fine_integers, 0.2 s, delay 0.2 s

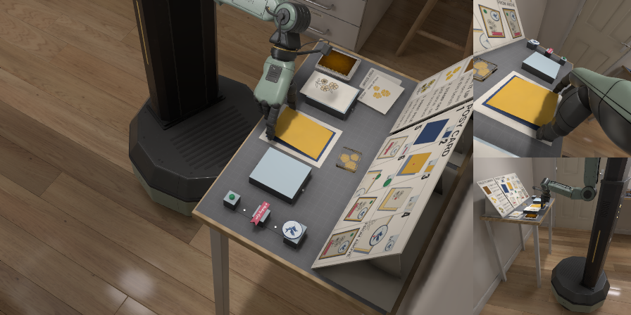R 484 -41 844, 19 4 -98, 40 -92 4, 65, tips 19 -1 149, 19 112 150, 8 54 76, -13 51 67. Base. Camera 1178 -664 2079, -45 31 -84, 56 83 1
48403,-4118,84352,30602,6399,3045,6528,1906,-136,14865,1914,11155,14991,805,5450,7584,-1345,5141,6720,0,0,0

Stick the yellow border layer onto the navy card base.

48382,-4118,84339,30607,6403,3037,7170,1956,-714,14861,1924,11731,14987,792,5368,7643,-1340,5057,6775,1,0,3
